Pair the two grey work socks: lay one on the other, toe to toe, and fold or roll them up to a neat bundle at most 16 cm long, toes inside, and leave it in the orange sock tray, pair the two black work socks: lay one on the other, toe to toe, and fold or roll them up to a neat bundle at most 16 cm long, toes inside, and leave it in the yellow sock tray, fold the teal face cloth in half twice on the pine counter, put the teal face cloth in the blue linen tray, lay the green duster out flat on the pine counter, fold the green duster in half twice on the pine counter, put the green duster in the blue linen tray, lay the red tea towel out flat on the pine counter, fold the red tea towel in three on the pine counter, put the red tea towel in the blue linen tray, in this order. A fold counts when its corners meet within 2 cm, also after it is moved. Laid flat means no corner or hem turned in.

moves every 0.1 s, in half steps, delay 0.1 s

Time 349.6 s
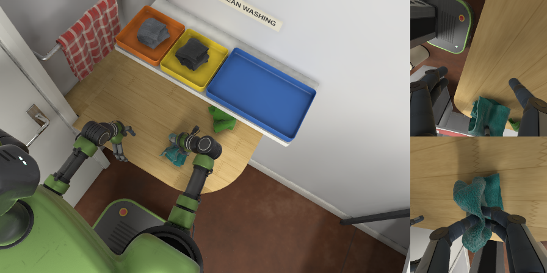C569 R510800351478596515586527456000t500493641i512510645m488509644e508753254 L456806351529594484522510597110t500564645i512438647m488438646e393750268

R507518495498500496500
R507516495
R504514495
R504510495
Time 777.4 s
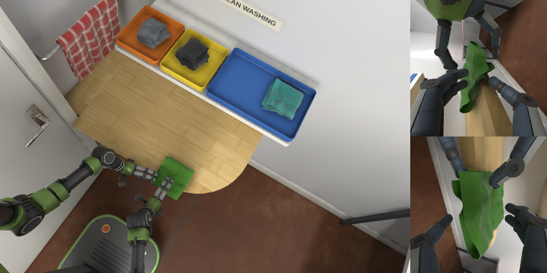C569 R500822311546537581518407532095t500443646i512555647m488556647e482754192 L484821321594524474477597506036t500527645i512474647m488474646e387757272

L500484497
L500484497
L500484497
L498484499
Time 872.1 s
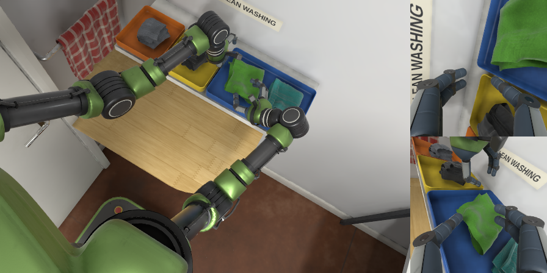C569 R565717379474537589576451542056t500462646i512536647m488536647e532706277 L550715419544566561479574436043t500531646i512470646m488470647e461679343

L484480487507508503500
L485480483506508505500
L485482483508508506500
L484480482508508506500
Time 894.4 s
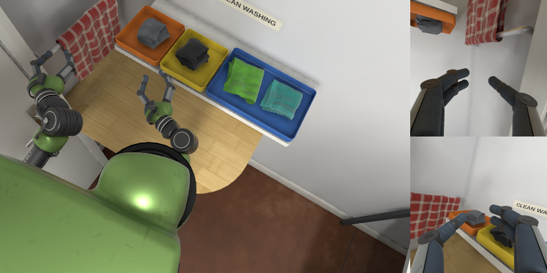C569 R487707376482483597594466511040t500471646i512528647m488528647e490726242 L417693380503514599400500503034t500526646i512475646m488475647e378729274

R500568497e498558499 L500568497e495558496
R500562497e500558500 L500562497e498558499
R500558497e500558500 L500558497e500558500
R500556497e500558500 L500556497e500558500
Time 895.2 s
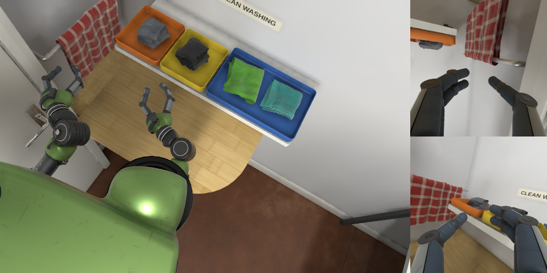C569 R487726376482483597594466511040t500471646i512528647m488528647e490744242 L417712380503514599400500503034t500526646i512475646m488475647e377747273

R500556497e500558500 L500556497e500558500
R500556497e500558500 L501556498e502558501
R500556497e500558500 L501556498e502558501
R498558499e500558500 L500558497e500558500
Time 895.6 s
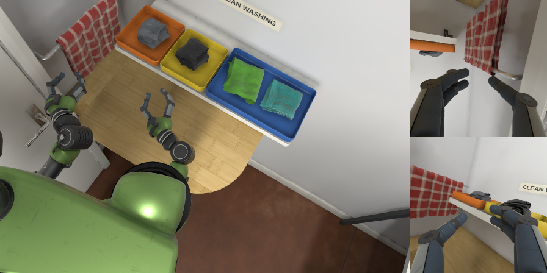C569 R487735376482483597594466511040t500471646i512528647m488528647e490753242 L417721380503514599400500503034t500526646i512475646m488475647e377756273

R498558499e500558500 L500556497e500558500
R498556499e500558500 L498556499e500558500
R500558497e500558500 L498558499e500558500
R500556497e500558500 L498556499e500558500
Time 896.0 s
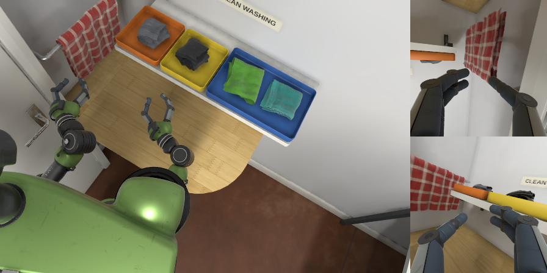C569 R487743376482483597594466511040t500471646i512528647m488528647e490760242 L417729380503514599400500503034t500526646i512475646m488475647e377763273

R500558497e500558500 L500558497e500558500
R501556498e500558500 L500556497e502558501
R500556500e500558500 L500556497e500558500
R500556500e500558500 L501558498e500558500
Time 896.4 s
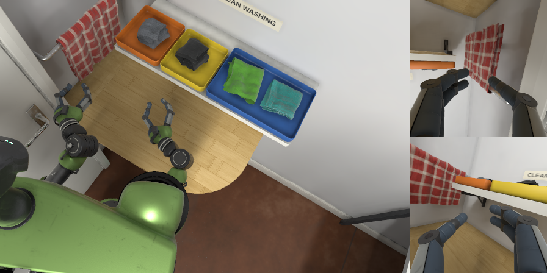C569 R487752376482483597594466511040t500471646i512528647m488528647e490769242 L417738380503514599400500503034t500526646i512475646m488475647e377772273

R498556499e500558500 L500558500e500558500
R500556497e500558500 L500556500e500558500
R500554497e500558500 L498554499e502558501
R500556497e500558500 L500554497e502558501
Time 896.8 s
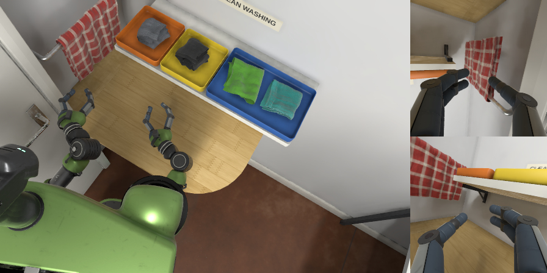C569 R487762376482483597594466511040t500471646i512528647m488528647e490780242 L417748380503514599400500503034t500526646i512475646m488475647e378783273

R498558499e500558500 L500556497e500558500
R498558499e500558500 L500558497e500558500
R498558499e500558500 L498558499e500558500
R501556498e500558500 L498558499e500558500
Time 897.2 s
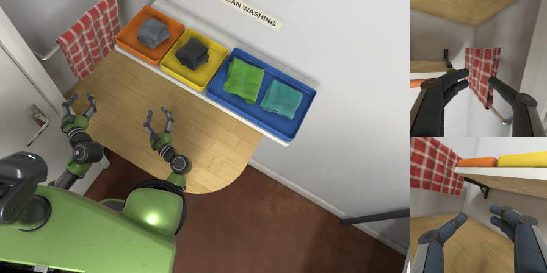C569 R487771376482483597594466511040t500471646i512528647m488528647e490789242 L417757380503514599400500503034t500526646i512475646m488475647e378792273

R501552498e500558500 L498552499e502558501
R501544498e500558503 L500546497e506558505
R498534499e500550503 L501536498e506550505
R498524499e502536501 L501526498e505536504
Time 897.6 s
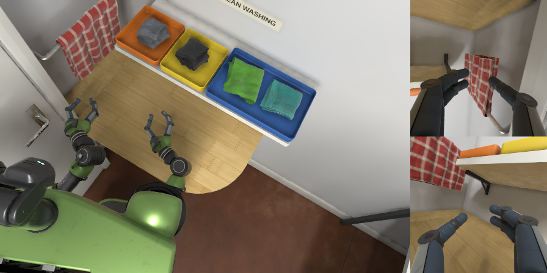C569 R487779376482483597594466511040t500471646i512528647m488528647e490798242 L417765380503514599400500503034t500526646i512475646m488475647e378801274

R498514499 Le503520503
hold
hold
hold
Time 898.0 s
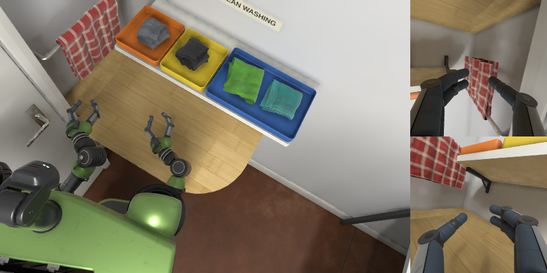C569 R487781376482483597594466511040t500471646i512528647m488528647e490800242 L417768380503514599400500503034t500526646i512475646m488475647e378803274

R497498507 L502502501
R491496521503500500500 L502504504499498502500
R483492540 L505506509500496503500
R476488555506498499500 L507508516500494503500
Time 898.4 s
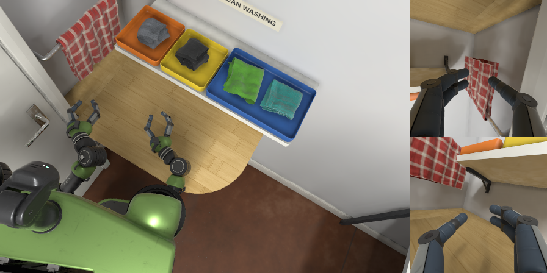C569 R486781378482482597594466511040t500471646i512528647m488528647e490801243 L417768380502515599400500502034t500526646i512475646m488475647e379803274

R470486571506498499500 L509512520499492504500
R464484582507496498500 L508512525499492504500
R461484589507498498500 L507514526498490506500
R458484592507498498500 L506512528499490504500
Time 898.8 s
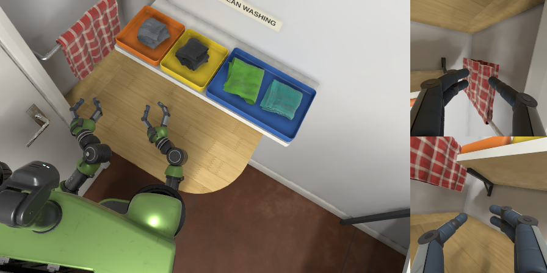C569 R482779389481479596593466511040t500471646i512528647m488528647e494803253 L419770384498515599400497498034t500526646i512475646m488475647e382804277

R456486593507498498500 L503512528499490504500
R456488593508496499500 L501512527501490506500
R454488591508496499500 L500512528499492507500
R454490591508496499500 L499510527499492507500
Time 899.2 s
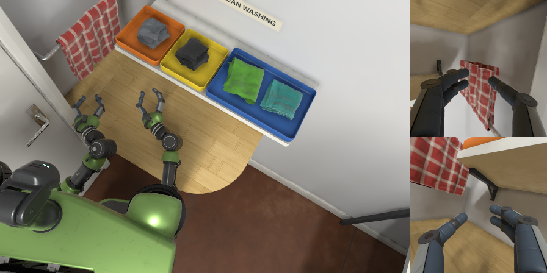C569 R474777406479475595593464511040t500471646i512528647m488528647e497804271 L419772389492515598400494492034t500526646i512475646m488475647e387804282

R454492591507498498500 L497510529498492506500
R452492590507498498500 L494508529499490504500
R452494590507498498500 L494508529499490504500
R451494589507498498500 L493508528499490504500
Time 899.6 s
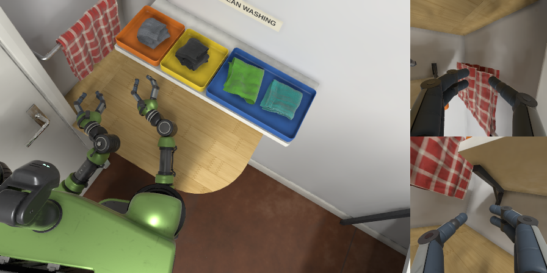C569 R467776420478471593592463510040t500471646i512528647m488528647e497803285 L418774394486516598401491488034t500526646i512475646m488475647e390804285

R451496589507496498500 L493508528499490504500
R452496587507496498500 L492508529498490506500
R452498587507496498500 L490508528499490507500
R451498589508498499500 L490506528501492506500
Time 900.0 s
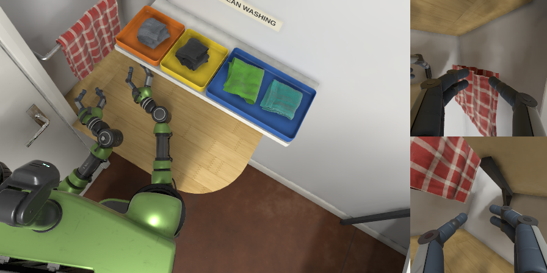C569 R459775434476467591592462510040t500471646i512528647m488528647e495799300 L417775399480516597402488482034t500526646i512475646m488475647e393804289

R449500588511498499500 L489506527500494503500
R449502588515496497500 L486504527
R448506586517494495500 L480506530499498502500
R448508586517494495500 L478506531
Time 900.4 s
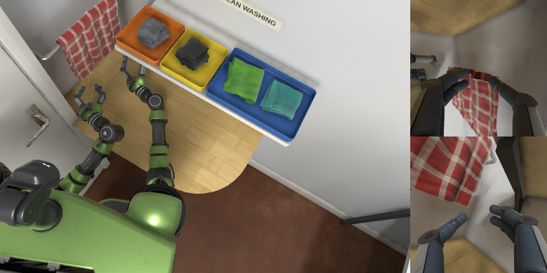C569 R451776449474461588591460509040t500471646i512528647m488528647e492791315 L415776403478516596403487480034t500526646i512475646m488475647e395803291

R450510581517494495500 L476504529
R455510571515494497500 L477502525
R465510556513496497500 L481502520
R474506541 L486500514
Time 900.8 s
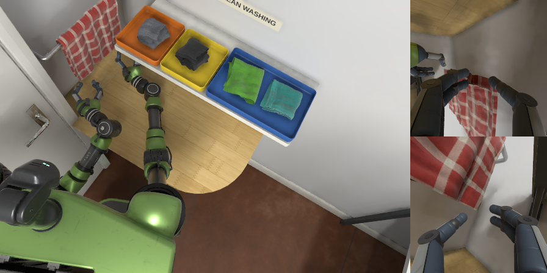C569 R445777460471454584590458509040t500471646i512528647m488528647e489783327 L412777407477516596403486480034t500526646i512475646m488475647e395803292

R484504523504498498500 L491500508
hold
hold
hold
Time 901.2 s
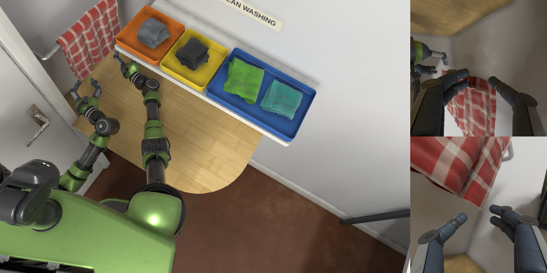C569 R442778464470452583590457508040t500471646i512528647m488528647e487774337 L410777409477516596403486480034t500526646i512475646m488475647e395803293

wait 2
R498492499 L500492497
R496486502 L498486499
R495480503 L498480499
R495478503 L497478500
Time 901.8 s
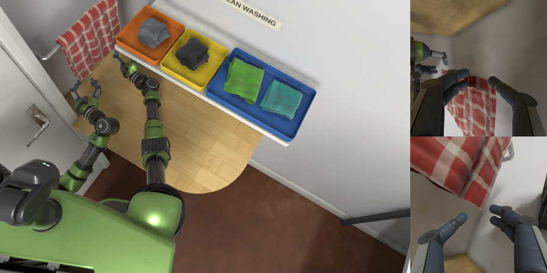C569 R442777464469453583590457509040t500471646i512528647m488528647e487773337 L410776409477516596403486480034t500526646i512475646m488475647e395803293

R499476502 L500478500
R500476500 L500478500
R501476498 L502478501
R501478498 L502478501
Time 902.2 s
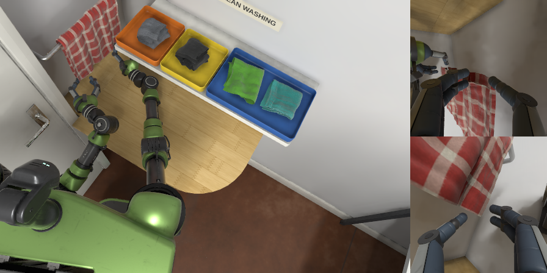C569 R441774465469453583590457509040t500471646i512528647m488528647e487774337 L410773409477516596403486480034t500526646i512475646m488475647e396803295

R501478498 L503478503
R501478498 L505478504
R501476498 L505478504
R501478498 L506480505
